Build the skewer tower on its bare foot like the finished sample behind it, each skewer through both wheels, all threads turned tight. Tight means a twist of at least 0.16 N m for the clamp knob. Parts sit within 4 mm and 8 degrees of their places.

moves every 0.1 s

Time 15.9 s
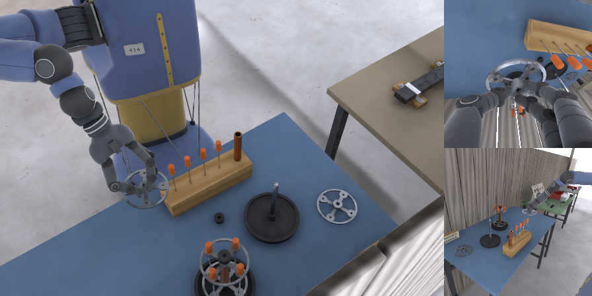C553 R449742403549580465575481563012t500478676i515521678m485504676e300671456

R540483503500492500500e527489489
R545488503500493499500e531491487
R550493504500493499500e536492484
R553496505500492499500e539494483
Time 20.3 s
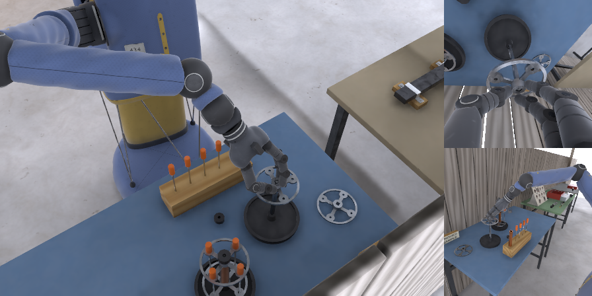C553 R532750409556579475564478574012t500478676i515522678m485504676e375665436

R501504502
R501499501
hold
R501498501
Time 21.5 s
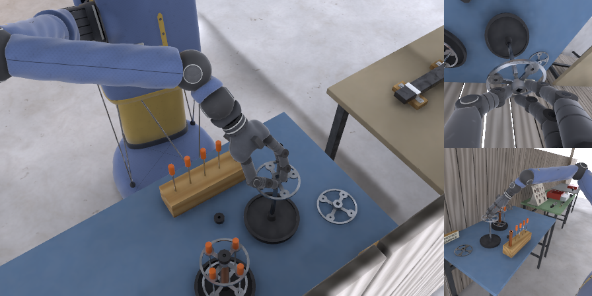C553 R532744409556579475564478574012t500478676i515522678m485504676e374663437

hold
hold
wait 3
R501500502
R501501502501501501500
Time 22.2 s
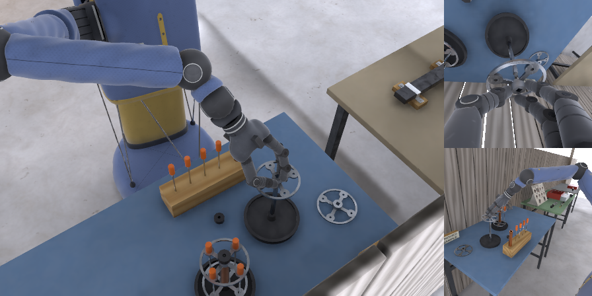C553 R532744409556579475564478574012t500478676i515522678m485504676e374662437

R501502501
R502502501501501501500
R501503502
R501503502
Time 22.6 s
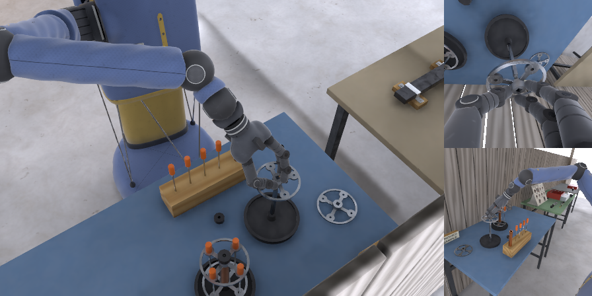C553 R532745409555580475565478572012t500478676i515522678m485504676e376663437

R500504501e501502499
R500504501
R500504502t500504499i500491497
R501504502
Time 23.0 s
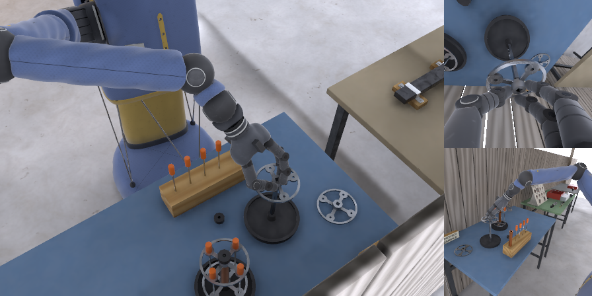C553 R532748409555580475565477572012t500478676i515522678m485504676e376663437

R501504501
R501504501
R500504502
R500504502
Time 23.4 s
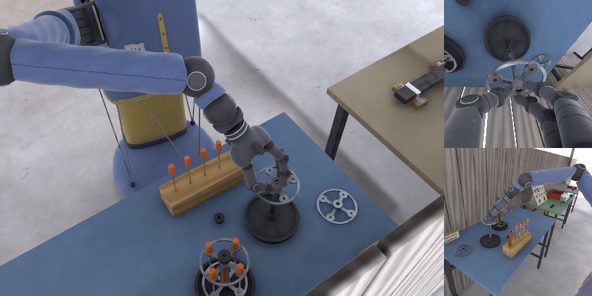C553 R532750409555580475565477572012t500478676i515521678m485504676e376664436

R500503502
R501505501
R501498501
hold
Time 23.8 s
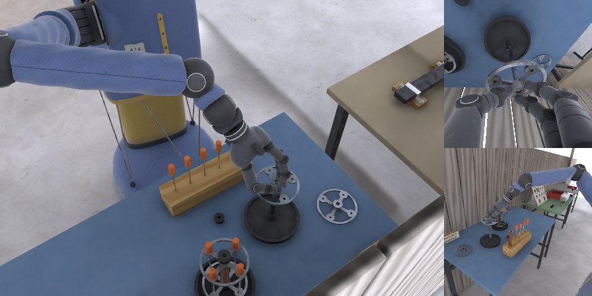C553 R532750409555580475565477572012t500478676i515521677m485504676e376665436

hold
hold
hold
hold
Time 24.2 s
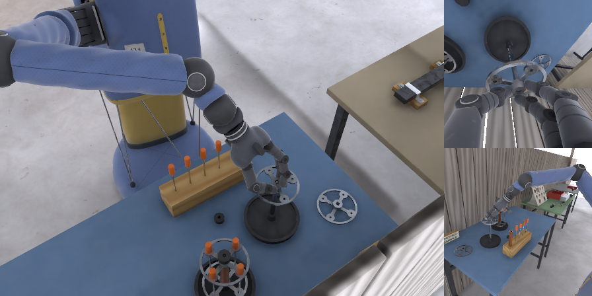C553 R532750409555580475565477572012t500477676i515521677m485504676e376665436

R500492502
R500486502
R501483501
R501485501
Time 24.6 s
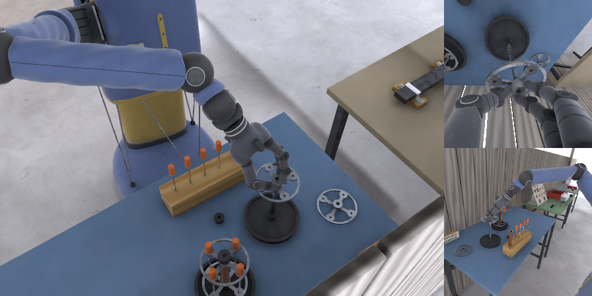C553 R532746409555580475565477572012t500477676i515521677m485504676e376663437

R501490502
hold
hold
hold
R501499501t500506498i500492498
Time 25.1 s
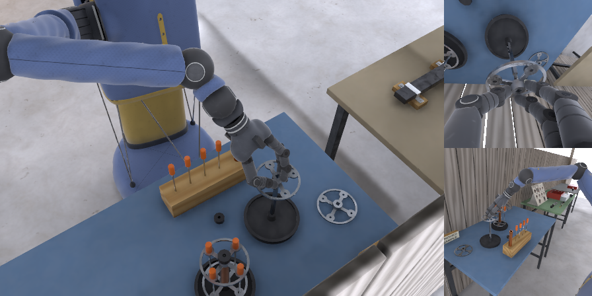C553 R532744409555580475565477572012t500477676i515521677m485504676e375662437

R500501501499500499500
R500502502498500498500
R500502502498499498500
R501502502498499498500
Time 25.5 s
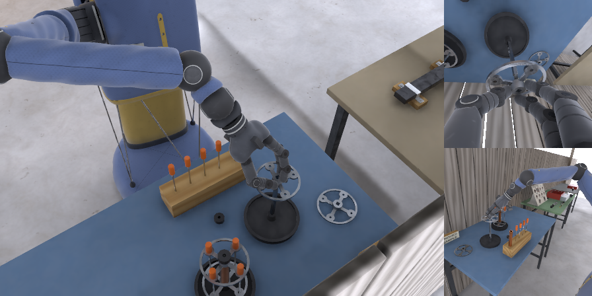C553 R532745409557578474564478573012t500478676i515521678m485504676e374663437

R500503502
R500504502e500502499
R501504501
R501504501
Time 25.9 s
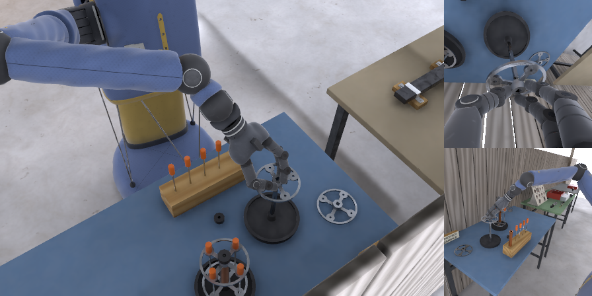C553 R532747409558577473564478574012t500478676i515521678m485504676e374664436

R500504501
R500504502
R500504502
R501504502
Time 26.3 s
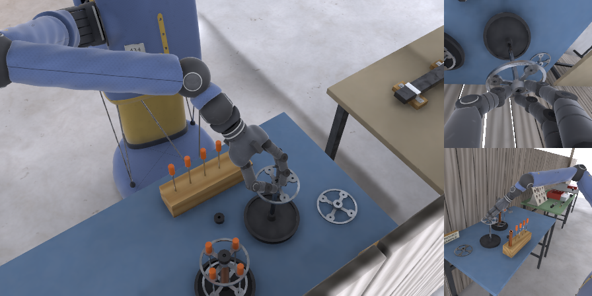C553 R532750409558577474564478574012t500478676i515521678m485504676e374665435

R501504501
R501504501
R500504501
R501499501
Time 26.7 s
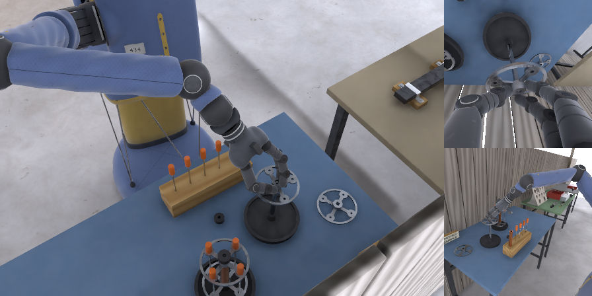C553 R532751409558577473564477574012t500478676i515521678m485504676e374666435

R501498501
hold
hold
R500499502
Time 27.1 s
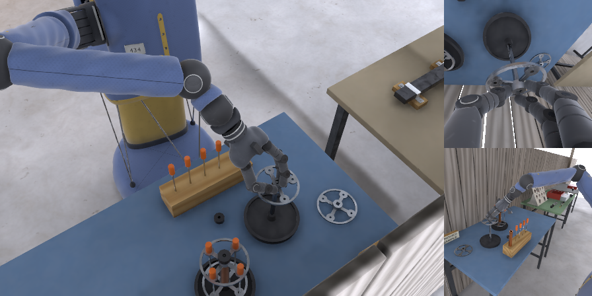C553 R532751409558577474564477574012t500478676i515521678m485504676e374666435

hold
hold
R500494501
R500488501
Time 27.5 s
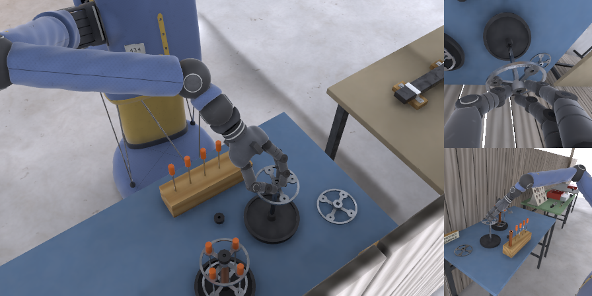C553 R532750409558577474564478574012t500478676i515521678m485504676e374666435

R501483502
R501483502
R501488502
hold
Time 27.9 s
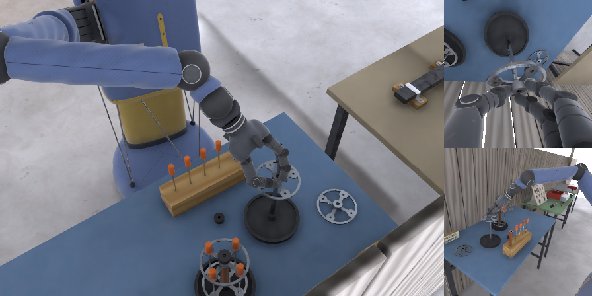C553 R532744409558577474564478574012t500478676i515521678m485504676e373664436

hold
hold
hold
R500498502500501500500
R500499501500502499500
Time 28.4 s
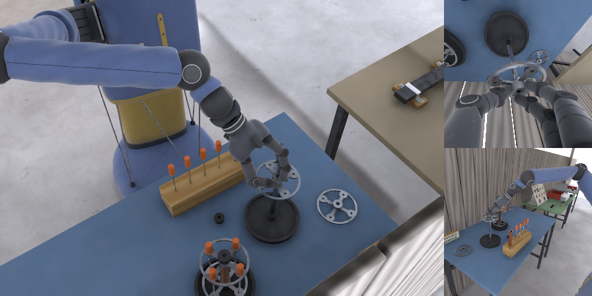C553 R532744409558577473565477573012t500478676i515521678m485504676e373664436

R500500501499503498500
R500501502499504498500
R500501503499505498500
R500501503499504498500e499500500
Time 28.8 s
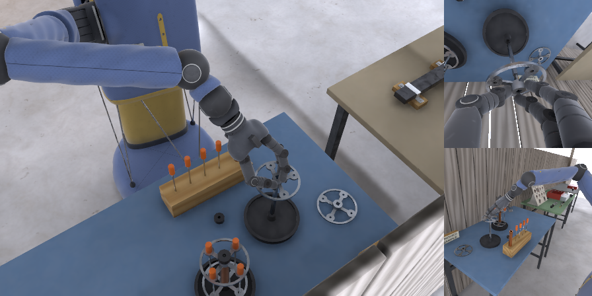C553 R532745409558575469568476569012t500478676i515521678m485504676e373664436

R500501501499503498500
R500502501500502499500
R500504501
R500504502
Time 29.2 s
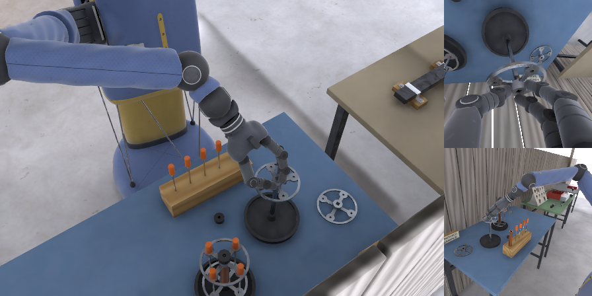C553 R532747409559574467569475568012t500478676i515521678m485504676e373664436

R500504502
R500504502
R501504501
R501504501
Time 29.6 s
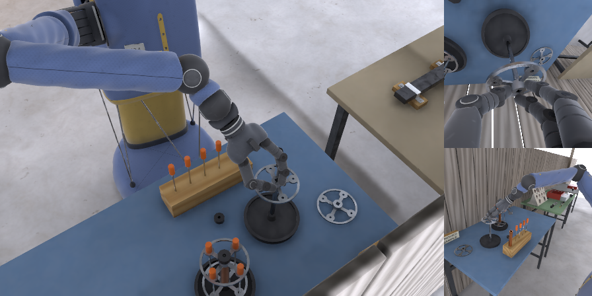C553 R531749409559574467569475568012t500478676i515521678m485504676e373665435

R501504501
R500504502
R500503502
R500504501
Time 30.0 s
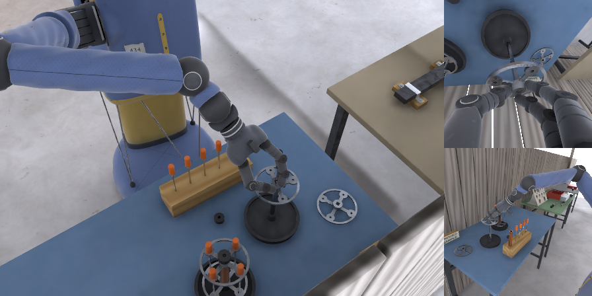C553 R531751409559574467569475568012t500478676i515521678m485504676e373667435

R500505501
R501498501
R501498501
hold
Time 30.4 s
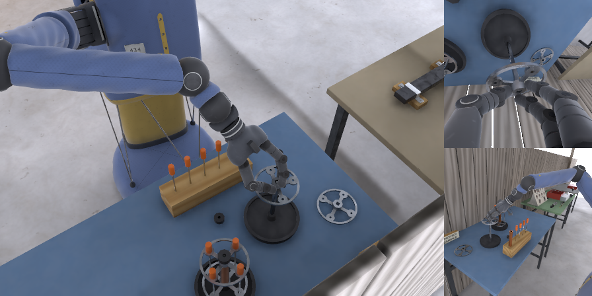C553 R532751409559574467569475568012t500478676i515521678m485504676e373667434

R500499502
hold
hold
R500493501
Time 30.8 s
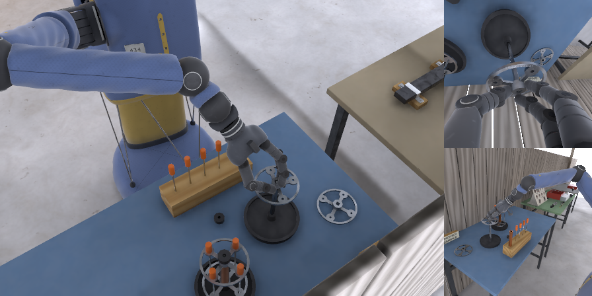C553 R531751409559574467569475568012t500478676i515521678m485504676e373667434

R500487501
R501483502
R501484502
R501490502
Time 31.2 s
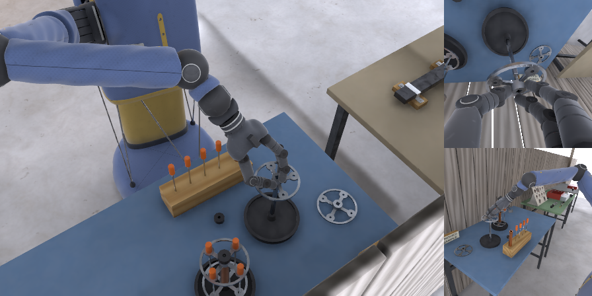C553 R531745409559574467569475568012t500478676i515521678m485504676e373665436

hold
hold
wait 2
R500498502500499500500
R500499501500497500500
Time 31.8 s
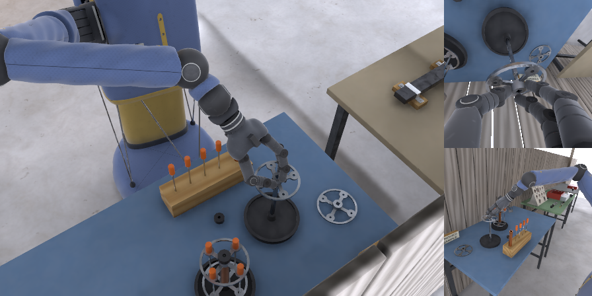C553 R531745409559574468569475568012t500478676i515521678m485504676e372665436

R501499501500495500500
R501499501499495499500e494505497
R501499501499495499500
R500499502500494500500
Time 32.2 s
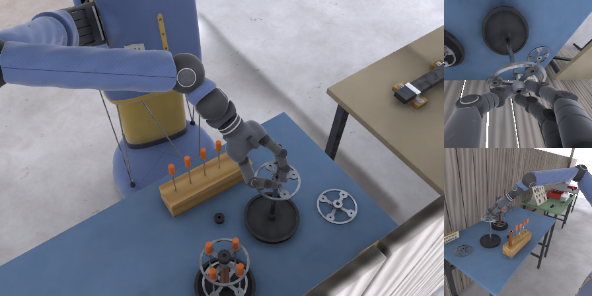C553 R532745409561573471564475573012t500478676i515521678m485504676e370666435

R500499501500494500500
R501499500500495500500
R501499501500495500500
R501499502500495499500
